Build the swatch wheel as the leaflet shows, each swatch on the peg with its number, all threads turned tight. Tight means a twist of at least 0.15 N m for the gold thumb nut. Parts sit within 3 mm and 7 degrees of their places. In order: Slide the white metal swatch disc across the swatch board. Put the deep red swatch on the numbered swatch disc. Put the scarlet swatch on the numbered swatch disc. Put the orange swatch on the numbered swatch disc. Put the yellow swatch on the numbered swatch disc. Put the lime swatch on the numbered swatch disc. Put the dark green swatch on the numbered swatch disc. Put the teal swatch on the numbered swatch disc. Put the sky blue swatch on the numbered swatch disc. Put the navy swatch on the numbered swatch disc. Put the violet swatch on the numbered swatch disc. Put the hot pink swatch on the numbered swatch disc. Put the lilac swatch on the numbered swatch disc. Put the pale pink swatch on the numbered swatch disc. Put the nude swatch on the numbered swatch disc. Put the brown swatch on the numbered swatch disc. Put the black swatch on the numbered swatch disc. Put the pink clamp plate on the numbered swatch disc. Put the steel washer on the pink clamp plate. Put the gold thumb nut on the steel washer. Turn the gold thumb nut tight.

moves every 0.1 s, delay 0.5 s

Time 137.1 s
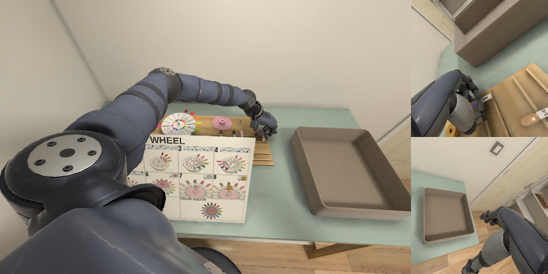C552 R604557277500600500568500573096t515488623i521606624m504606625r487607622l472604602e624537193 L562654374502600500400502499000t517465606i519445608m506456570r490460563l478461556e471573351 E543551

L471491499499484500500e470485501
L465491499499481500500e462496498
L458490501500476500500e454502494
L452490502500472500500e453502491
L447489502500469500500
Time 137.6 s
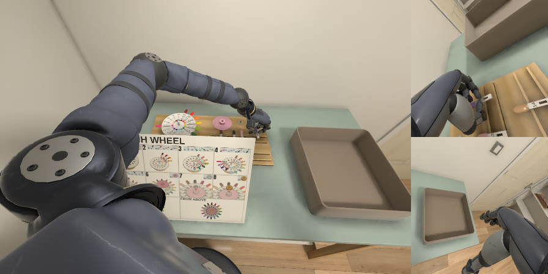C552 R604557277500600500568500573096t515488623i521606624m504606625r487607622l472604602e624537193 L553650375502600501402502482000t517465606i519445608m506456570r490460563l478461556e462565354 E543551

L443489502500467500500
L441490502500466500500
L440492501500466501500
L440494501500466501500
L440494502500466501500
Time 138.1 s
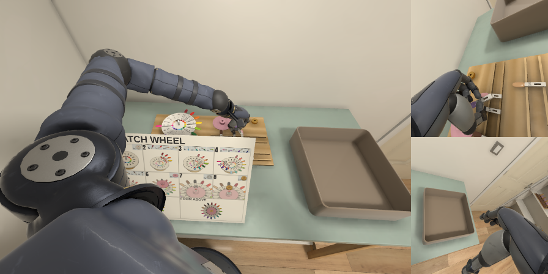C552 R604557277500600500568500573096t515488623i521606624m504606625r487607622l472604602e624537193 L531644375502600501419502442000t517465606i519445608m506456570r490460563l478461556e440562352 E543551

L439496502500466501500
L439498501500466501500
L440501501500466501500
L443504501499467501500
L450507501499471501500
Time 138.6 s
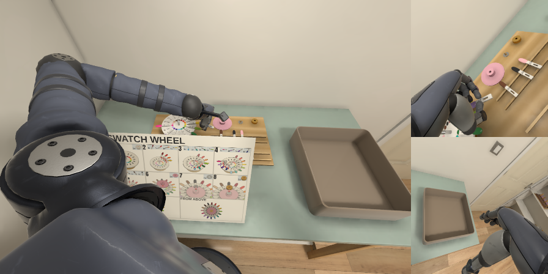C552 R604557277500600500568500573096t515488623i521606624m504606625r487607622l472604602e624537193 L498639376501600503471503404000t517465606i519445608m506456570r490460563l478461556e417560342 E543551

L459511501500477501500
L474515501500485501500
L487516500499492501500
L495511500
L499504500500499500500
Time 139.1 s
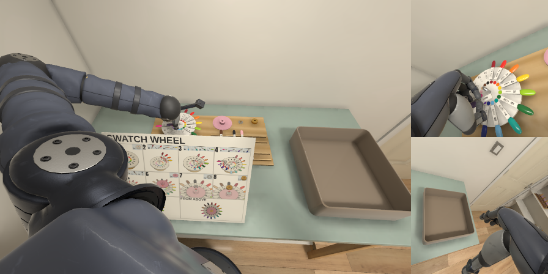C552 R604557277500600500568500573096t515488623i521606624m504606625r487607622l472604602e624537193 L465639377499600504533504406000t517465606i519445608m506456570r490460563l478461556e405555333 E543551

hold
hold
L500501499500499500500
L500503498500498500500
L500503499500498500500
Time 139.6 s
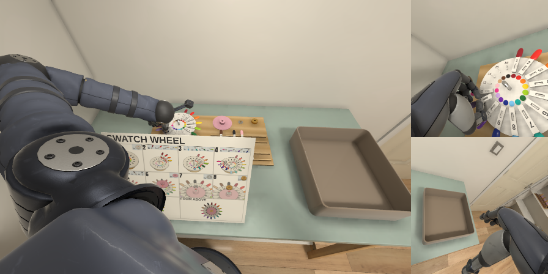C552 R604557277500600500568500573096t515488623i521606624m504606625r487607622l472604602e624537193 L455645377498600503551504414000t517465606i519445608m506456570r490460563l478461556e404555332 E543551

L500502500
hold
L499501501
L499501502
L499501501
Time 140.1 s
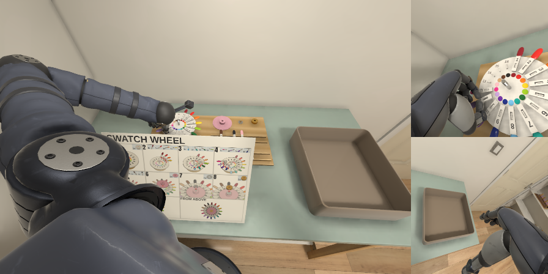C552 R604557277500600500568500573096t515488623i521606624m504606625r487607622l472604602e624537193 L455646377498600503553504415000t517465606i519445608m506456570r490460563l478461556e404555333 E543551

L500501500
L500501499
L501501498
hold
L501501500
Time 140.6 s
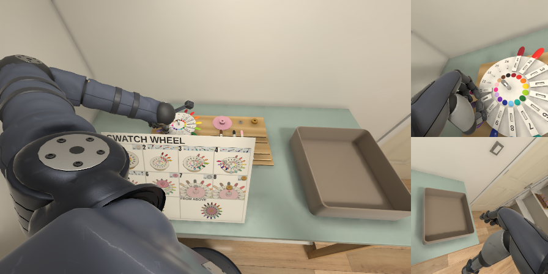C552 R604557277500600500568500573096t515488623i521606624m504606625r487607622l472604602e624537193 L455647377498600503554504416000t517465606i519445608m506456570r490460563l478461556e405556333 E543551

L501501501
L501501502
hold
hold
L501500500
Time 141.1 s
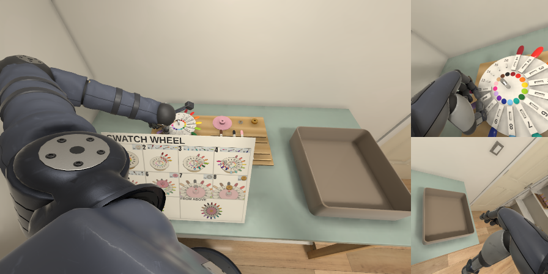C552 R604557277500600500568500573096t515488623i521606624m504606625r487607622l472604602e624537193 L455647377498600503554504416000t517465606i519445608m506456570r490460563l478461556e405556333 E543551

hold
hold
Lt501499500i500501500
hold
Lt500501500i500499500
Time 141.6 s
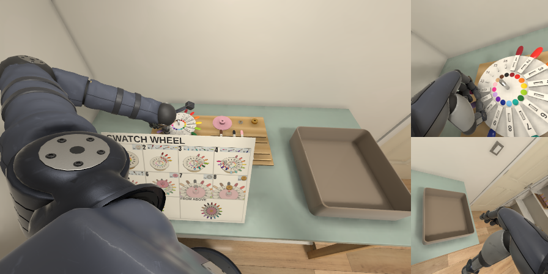C552 R604557277500600500568500573096t515488623i521606624m504606625r487607622l472604602e624537193 L455648378498600503554504416000t517465606i519445608m506456570r490460563l478461556e405556334 E543551

Lt500503500i500497500
hold
Lt500501500i500496500m500500501r500500501l500500501
L500498500m500500502r500500502
L500491500
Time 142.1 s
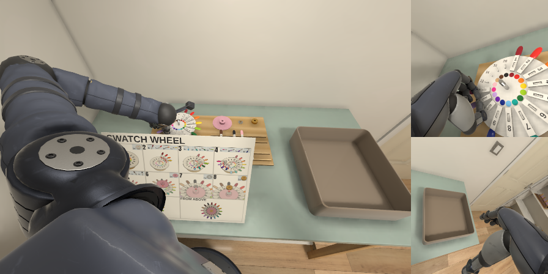C552 R604557277500600500568500573096t515488623i521606624m504606625r487607622l472604602e624537193 L455648378498600503554504416000t518465606i519445608m506456570r490460563l478461556e405556334 E543551

L503483500500502500500i499499500m500500502l501500501
L514477499500511500500m500500502r500500501l501500501
L528477499500520500500r500500501l500500502
L542483499500530500500r500500501
L554492499499539500500m500500501r500500501l500500501
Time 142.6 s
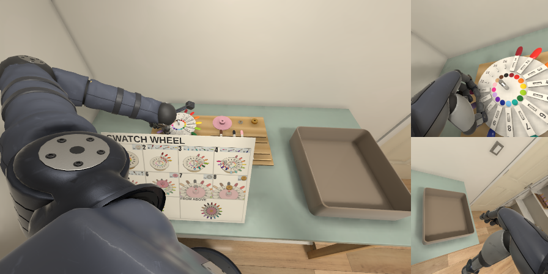C552 R604557277500600500568500573096t515488623i521606624m504606625r487607622l472604602e624537193 L455647378498600503553504416003t517467606i519440608m506457572r490460564l478461557e405556334 E543551

L559500499499543500500
L560505499500544500500e517506515
L560508499500544499500e520505516
L559510499500543499500e525506518
L558513498499543500500
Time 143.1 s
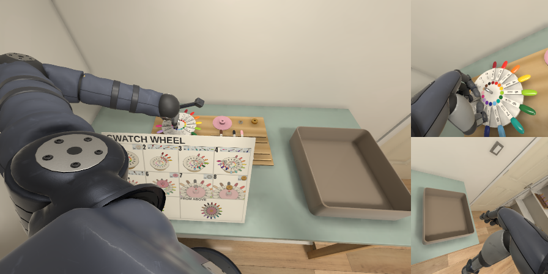C552 R604557277500600500568500573096t515488623i521606624m504606625r487607622l472604602e624537193 L467637377499600503527504404003t517466606i518439608m506457574r490460565l478461559e404554333 E543551

L557514499499542500500
L550513499500535499500
L541511499500529499500e537496517
L535511499500526499500
L532509501500524499500
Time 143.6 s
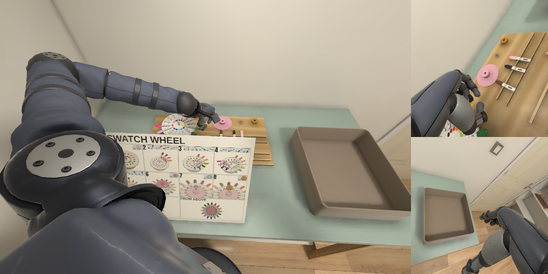C552 R604557277500600500568500573096t515488623i521606624m504606625r487607622l472604602e624537193 L500640376501600502447502415003t517466606i518439608m506457574r490460566l478461559e414558341 E543551

L530510501500522500500
L528510500501520500500e525522503
L522512498500516499500e517530499
L514512499500511499500
L507506500500506499500
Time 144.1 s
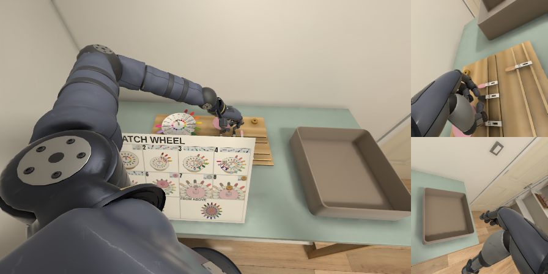C552 R604557277500600500568500573096t515488623i521606624m504606625r487607622l472604602e624537193 L528648375501600500405501469003t517466606i518439608m506457574r490460566l478461559e436559351 E543551

hold
L500500499
hold
L500501500
L500506500501500501500
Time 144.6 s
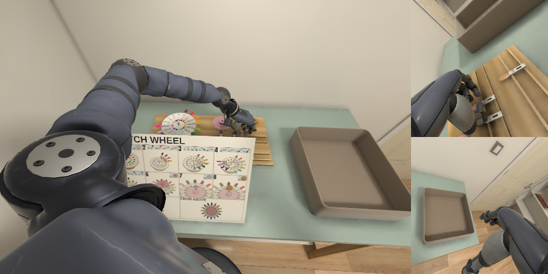C552 R604557277500600500568500573096t515488623i521606624m504606625r487607622l472604602e624537193 L540653375502600500400502499003t517466606i518439608m506457574r490460566l478461559e449568352 E543551

L500511500
L500511500
L500507500
L500504500
hold
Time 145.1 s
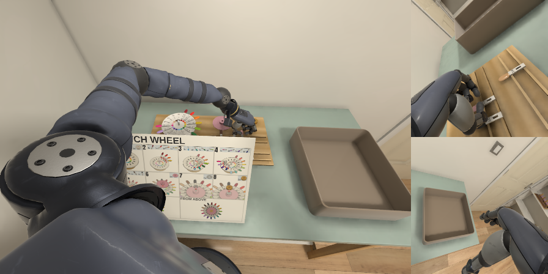C552 R604557277500600500568500573096t515488623i521606624m504606625r487607622l472604602e624537193 L540653375502600500400502499003t517466606i518439608m506457574r490460566l478461559e450569352 E543551

hold
hold
Lt500496501i501505500
L500499500
Li501505500
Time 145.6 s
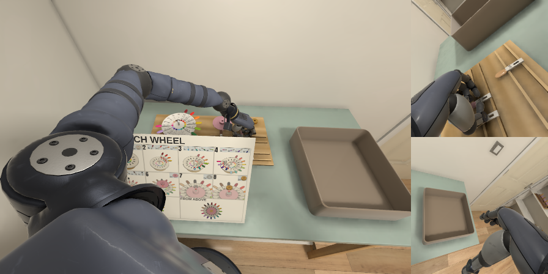C552 R604557277500600500568500573096t515488623i521606624m504606625r487607622l472604602e624537193 L540658375502600500400502499003t517466606i518439608m506457574r490460566l478461559e451571352 E543551

Lt500498500i500505500
Lt500502499i500501499
Lt500501498i500501498m500500498r500500498l500500499
Lt501499498i501502498m500500497l501500498
Lr500500497
Lt500498500i500502500m500500498l500500498
L500499500
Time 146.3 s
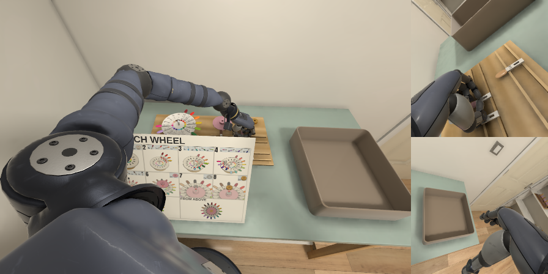C552 R604557277500600500568500573096t515488623i521606624m504606625r487607622l472604602e624537193 L540658375502600500400502499000t517463607i519444609m506457574r490460566l478461559e451571352 E543551

L500495500m500500499
L499489500
L497486500500499500500
L494486501500497501500
L491486501500496500500
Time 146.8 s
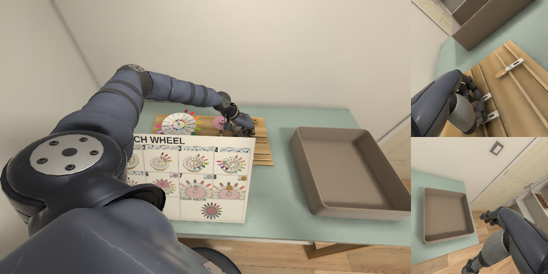C552 R604557277500600500568500573096t515488623i521606624m504606625r487607622l472604602e624537193 L540658375502600500400502499000t518465606i519445608m506457571r490460563l479461557e451571352 E543551

L487488502500495500500
L483489503500493500500
L479489503500491500500
L475489504500489500500e477484496
L471488505499487500500
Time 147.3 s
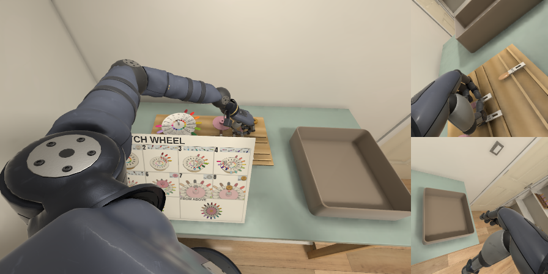C552 R604557277500600500568500573096t515488623i521606624m504606625r487607622l472604602e624537193 L539652375501600501400501497000t517465607i519445608m506457570r490460563l478461557e448568352 E543551

L465488506499485500500
L458489507500482501500
L452489507500479501500
L447489508500476500500
L444490509500475500500
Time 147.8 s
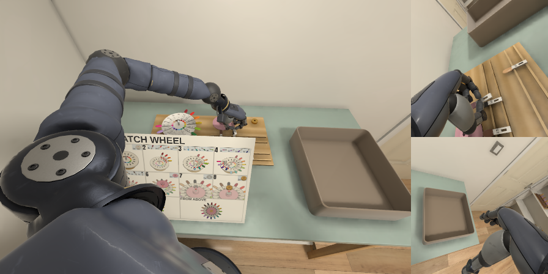C552 R604557277500600500568500573096t515488623i521606624m504606625r487607622l472604602e624537193 L529646377501600501402502482000t517465607i519445608m506457570r490460563l478461557e438561351 E543551

L442492510499475500500
L442493510499474500500
L442495510500474500500
L442497510500474500500
L443500509500475500500e478497476
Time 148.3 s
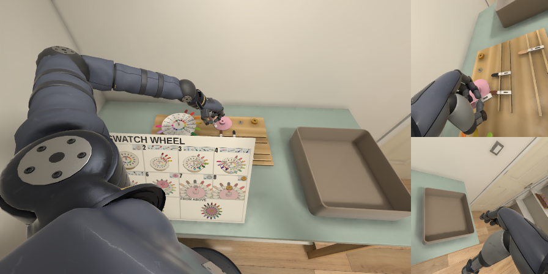C552 R604557277500600500568500573096t515488623i521606624m504606625r487607622l472604602e624537193 L504640381501600501415501447000t517465607i519445608m506457570r490460563l478461557e416556342 E543551

Re500501501 L450506508500478501500e485501481
L462514506499483501500
L478518505500490500500
L491521501500496500500
L499515500
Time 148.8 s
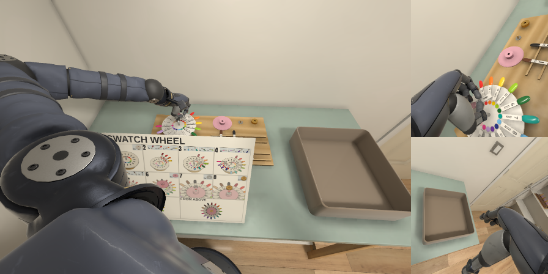C552 R604557277500600500568500573096t515488623i521606624m504606625r487607622l472604602e624537193 L472636387501600501451501413000t517465607i519445608m506457570r490460563l478461557e398552327 E543551

hold
L500501500
hold
hold
L500502499500501501500
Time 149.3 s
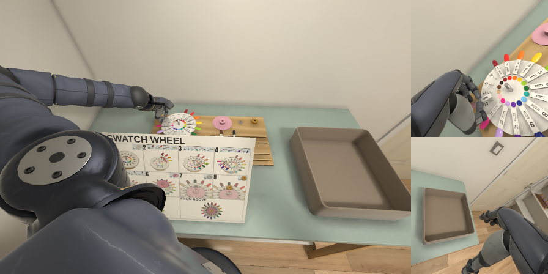C552 R604557277500600500568500573096t515488623i521606624m504606625r487607622l472604602e624537193 L454644390501600501476501403000t517465607i519445608m506457570r490460563l478461557e395552323 E543551

L499503498500502501500
L499503499
L499502500
L500502500
L501502501
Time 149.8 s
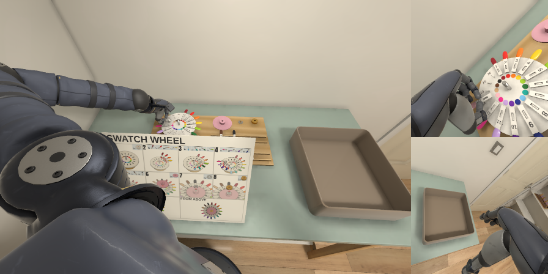C552 R604557277500600500568500573096t515488623i521606624m504606625r487607622l472604602e624537193 L454645390501600501476501403000t517465607i519445608m506457570r490460563l478461557e396553324 E543551

L501501502
hold
L500501500
L500501499
L499501498
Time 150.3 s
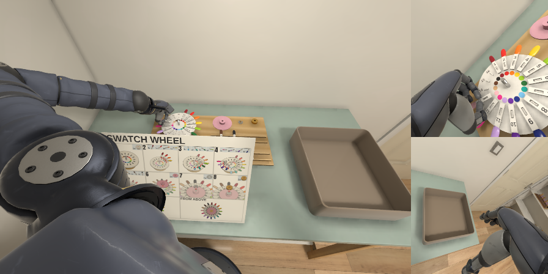C552 R604557277500600500568500573096t515488623i521606624m504606625r487607622l472604602e624537193 L454647390500600501474501403000t517465607i519445608m506457570r490460563l478461557e396553324 E543551

hold
L500501499
L501501500
L502501500
L502501500
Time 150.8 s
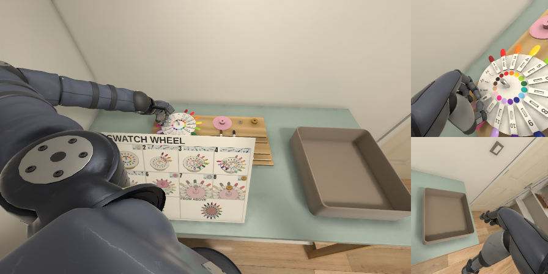C552 R604557277500600500568500573096t515488623i521606624m504606625r487607622l472604602e624537193 L454648390500600501474501403000t517465607i519445608m506457570r490460563l478461557e396553325 E543551

hold
L501500500
hold
hold
Lt500499500
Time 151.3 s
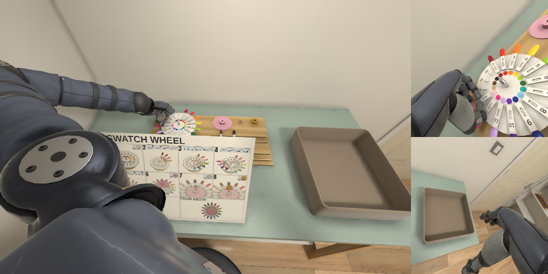C552 R604557277500600500568500573096t515488623i521606624m504606625r487607622l472604602e624537193 L454648390500600501474501403000t517465607i519445608m506457570r490460563l478461557e397553325 E543551

Lt501500500i500501500
Lt500502500i500498500
Lt500503500i499497500
Lt500503500i500496500
Li499496500m500500501r500500501l500500501
Lt500501500
hold
L501496500500502500500
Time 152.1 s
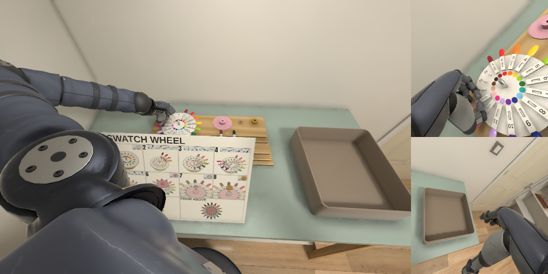C552 R604557277500600500568500573096t515488623i521606624m504606625r487607622l472604602e624537193 L455648390500600501474501403000t517465606i519444608m506457570r490460563l478461557e397553325 E543551

L502487500500505500500
L510481497500512500500t500499501m500500501r500500501
L522480492500521500500t500499500m500500502r500500502l501500501
L536483488500526500500m500500502
L547490483500527500500m500500502l501500501
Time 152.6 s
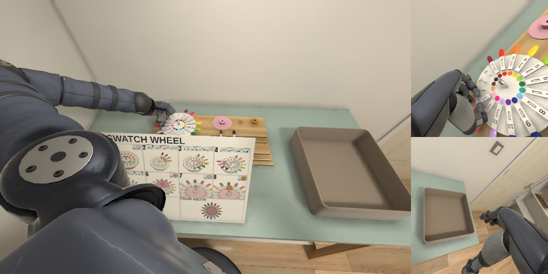C552 R604557277500600500568500573096t515488623i521606624m504606625r487607622l472604602e624537193 L455648390500600501473501404004t517467606i518440608m506457571r490460564l478461558e397553325 E543551

L554497480500526500500l500500501
L556501479500524499500
L556504478500522499500
L555506478500520500500
L554508478500519500500
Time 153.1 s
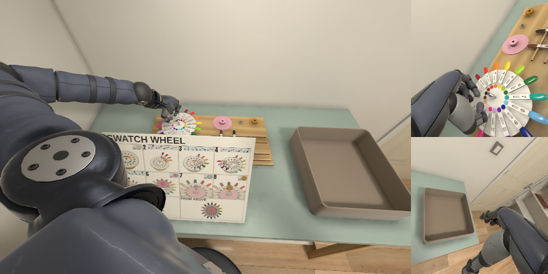C552 R604557277500600500568500573096t515488623i521606624m504606625r487607622l472604602e624537193 L467639386500600501443501418003t517466606i518439608m506457573r490460565l479461558e396552324 E543551

L554509478500518499500e536507526
L554510477500517499500e540507525
L554510478500517499500e543508523
L554512477500516500500e545511520
L553512478500515500500e548511517
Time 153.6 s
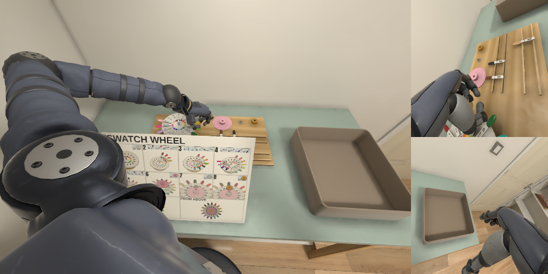C552 R604557277500600500568500573096t515488623i521606624m504606625r487607622l472604602e624537193 L498640374501600501413501450003t517466606i518439608m506457574r490460566l478461559e408555336 E543551

L549513479500514499500e546509513
L542512481500512499500e543508509
L532510485500509500500e534508505
L521509490500506500500e522507502
L511507495500503499500e513504501
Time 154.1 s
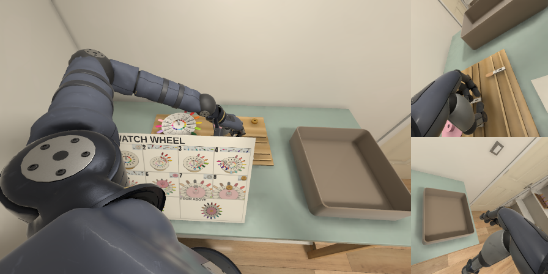C552 R604557277500600500568500573096t515488623i521606624m504606625r487607622l472604602e624537193 L528647361501600500402501481003t517466606i518439608m506457574r490460566l478461559e431560349 E543551

L504503498
hold
hold
hold
L499506500500501500500
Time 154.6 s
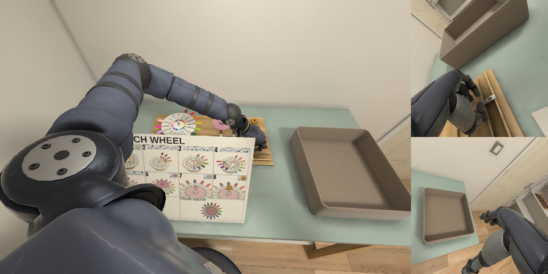C552 R604557277500600500568500573096t515488623i521606624m504606625r487607622l472604602e624537193 L546653352501600500400501499003t517466606i518439608m506457574r490460566l478461559e452565353 E543551

L499512501
L499511501
L500507501
L500504500
hold
hold
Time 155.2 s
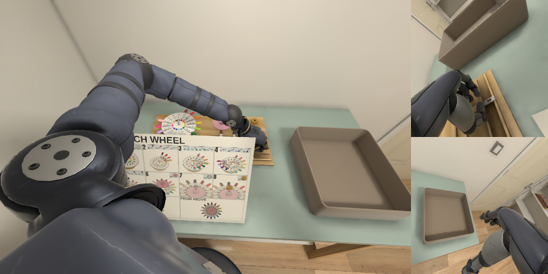C552 R604557277500600500568500573096t515488623i521606624m504606625r487607622l472604602e624537193 L547654352502600500400502500003t517466606i518439608m506457574r490460566l478461559e453566353 E543551

hold
Lt501496500i501505500
hold
Lt500496500i501505500
Li501505499
Lt500502499i500502498
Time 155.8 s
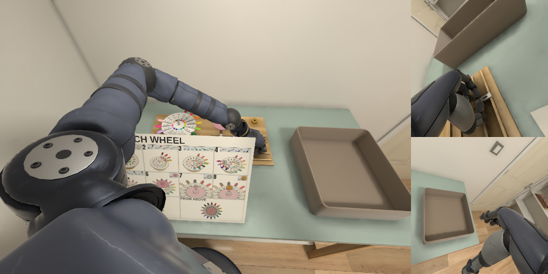C552 R604557277500600500568500573096t515488623i521606624m504606625r487607622l472604602e624537193 L547658353502600500400502500003t517466606i518439608m506457574r490460566l478461559e454567353 E543551

Li500502498m500500498r500500499l500500499
Lr500500498l501500498
Lt500498499i500501500m500500497r500500497
Lt500498500i500502500
L500499499l500500499
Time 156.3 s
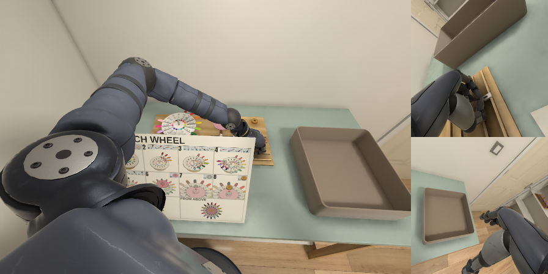C552 R604557277500600500568500573096t515488623i521606624m504606625r487607622l472604602e624537193 L547658353502600500400502500000t518463607i519444609m506457574r490460566l478461559e454567353 E543551

L500495499m500500499r500499499
L500489500
L498486502
L494487503500498501500
L491488504500497501500
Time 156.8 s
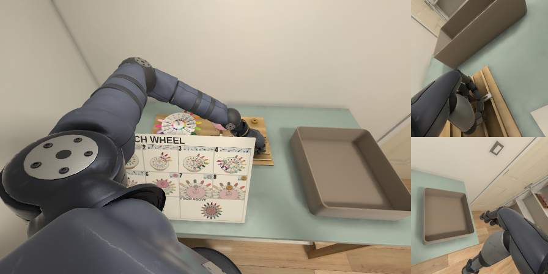C552 R604557277500600500568500573096t515488623i521606624m504606625r487607622l472604602e624537193 L547658353502600500400502500000t518465606i519445608m507457571r490460563l479461557e454567353 E543551

L488489505500497500500
L485489507500496500500
L482489509500494500500
L478489510500493500500
L473490512500492500500
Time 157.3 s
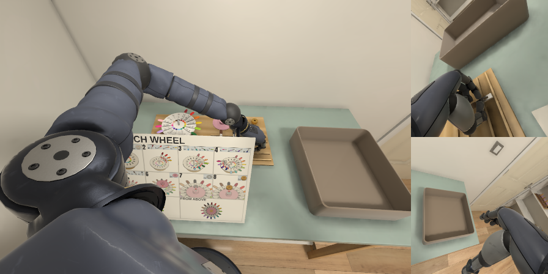C552 R604557277500600500568500573096t515488623i521606624m504606625r487607622l472604602e624537193 L545652353501600500400501498000t518465606i519445608m507457570r490459562l479461557e452565353 E543551

L468490515500491500500
L463489518500489500500e466490489
L458489520500487500500e464490486
L452490522499486501500e460489482
L448490524499485501500
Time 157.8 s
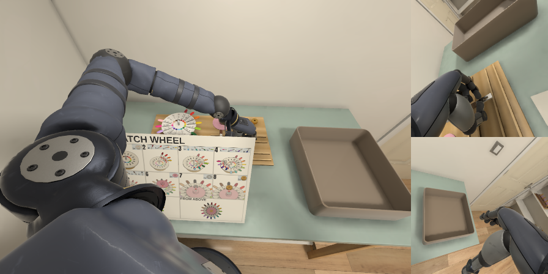C552 R604557277500600500568500573096t515488623i521606624m504606625r487607622l472604602e624537193 L535646358502600500401502487000t518465606i519445608m507457570r490459562l479461557e441562352 E543551

L448491525500485500500
L447493525500484500500
L447494525500484501500
L447495525500484501500
L447496526500484500500
